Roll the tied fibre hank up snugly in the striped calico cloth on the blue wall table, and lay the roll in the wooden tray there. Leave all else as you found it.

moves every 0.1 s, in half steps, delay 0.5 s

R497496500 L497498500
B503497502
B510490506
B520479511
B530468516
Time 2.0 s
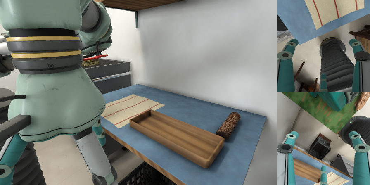C520 R478545286500600500422500562142t500418647i571541647m429541647e467496354 L416542424500600500578500438142t500582647i571459647m429459647e353490456

L508502500 B538460521
R507504498 B544454525
B546452526
B546452526
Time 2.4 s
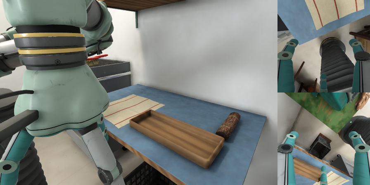C520 R480544288500600500421500562142t500418647i571541647m429541647e469496355 L417542425500600500579500439142t500582647i571459647m429459647e355490456

B543455524
B538460521
B530468517
B521478512
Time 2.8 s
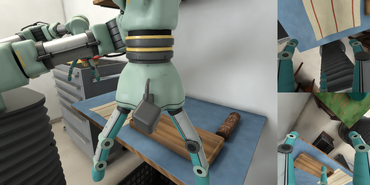C520 R507545299500600500418500557142t500418647i571541647m429541647e488497364 L436543433500600500582500443142t500582647i571459647m429459647e369490459

B510489506
hold
hold
hold
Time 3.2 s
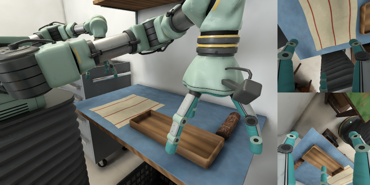C520 R533545312499600500414500551142t500418647i571541647m429541647e511496376 L454543441499600500586500449142t500582647i571459647m429459647e385490463

hold
hold
hold
hold
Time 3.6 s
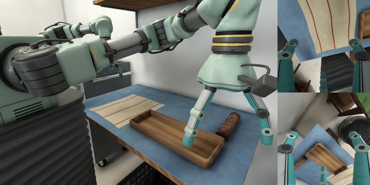C520 R539544316500600500413500550142t500418647i571541647m429541647e518495381 L458542443500600500587500450142t500582647i571459647m429459647e390490465

hold
hold
hold
hold
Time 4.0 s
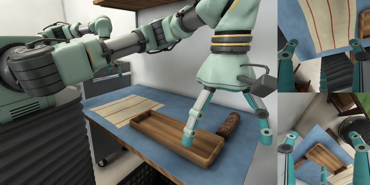C520 R539545316499600500413500550142t500418647i571541647m429541647e518496381 L458543443500600500587500450142t500582647i571459647m429459647e391490465

R509486511486514498500t500502500i498499500m502499500 L496500499500498500500t500497500i498501500m502501500
R522470523472530495500t500511500i491495500m509495500 L492502500500496500500t500489500i490506500m510506500
R538452541450550489500t500507502i495497502m505497502 L489504500500492500500t500488500i490506500m510506500
R550440555434562483500t500513503i482490504m518490504 L487504502500490500500t500490500i490506500m510506500
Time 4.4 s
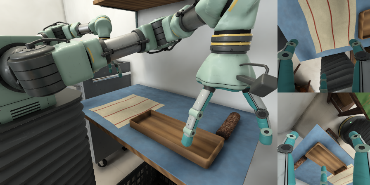C520 R539544315500600500413500550142t500418647i571541647m429541647e518496381 L457542443500600500587500450142t500582647i571459647m429459647e391490465

R556436566423566472500t500501499i498499499m502499499 L487506502500488500500t500493500i491505500m509505500
R559434574418564462500t500499498i501500498m499500498 L486506500500486500500t500494500i490506500m510506500
R559434580418558451500t500497498i504502497m496502497 L486508500500486500500t500495500i490505500m510505500
R557432586416550444500t500501499i501500499m499500499 L483508501500484500500t500494500i491505500m509505500
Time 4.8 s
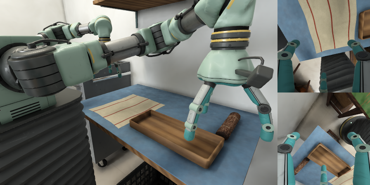C520 R541542317501600492418505557135t500425647i565538647m435538647e517499383 L457543443500600500587500451134t500575647i565463647m435463647e391490465

R554430589416542435500t500514502i482490502m518490502e489636465 L480510501500482500500t500493500i490506500m510506500
R553430593414534431500t500502500i500500499m500500499 L479512502500480500500t500492500i490506500m510506500
R547432593414526428500 L477512504500478500500t500492500i490506500m510506500
R546434592414520428500i508505498m492505498 L476514502500478500500t500492500i490506500m510506500
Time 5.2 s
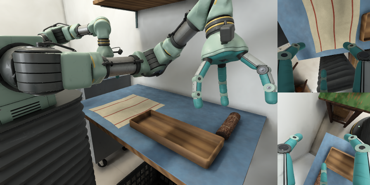C520 R550532326505587452445543572126t500428647i561535648m439535648e512522393 L456544444500600500590500457109t500565647i553469647m447469647e390491466

R538438588411512428500 L476514502501476499500t500492500i490506500m510506500
R534440584408508431500 L476514502501476499500t500492500i491505500m509505500
R530446580404504435500 L476514502500476500500t500489500i495503500m505503500
R527452574403504440500 L476514502500476500500t500488500i496502500m504502500
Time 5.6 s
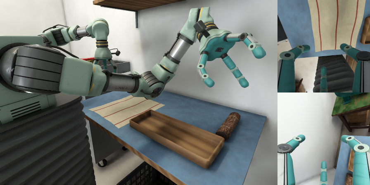C520 R559520339514553416483585550111t500434648i554531648m446531648e509544390 L453546444500600500594500466086t500557647i542476647m458476647e388493467

R522460567399504444500 L476516502500476500500t500488500
R519466562398504448500 L475516504500476500500t500493498i489506497m511506497
R515472557395504451500 L475516504500476500500t500497500i499500500m501500500
R515476555394504456500e537480419 L475514504500476500500t500499500
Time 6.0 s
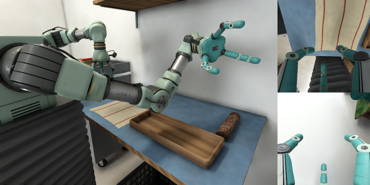C520 R565511351518508402517598511123t500430647i560535647m440535647e513554379 L450548444500600500597500477066t500548647i532481647m468481647e385496469

R513482550394506458500 L475514504500476500500
R513486545391508461500 L477514504500476500500t500499500i503499500m497499500
R513494542391508464500 L476516502500476500500
R511498541390510466500 L476516502500476500500
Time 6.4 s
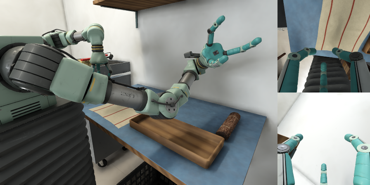C520 R570502365507446416548575455123t500430647i560535646m440535647e518556367 L447551445500600500600500491045t500534646i525485646m475485646e382498471

R513506539390512469500 L475516504500476500500
R513512536390514469500 L475514504500476500500
R515520533390514471500 L475516504500476500500
R514528532390514471500 L475516504500476500500
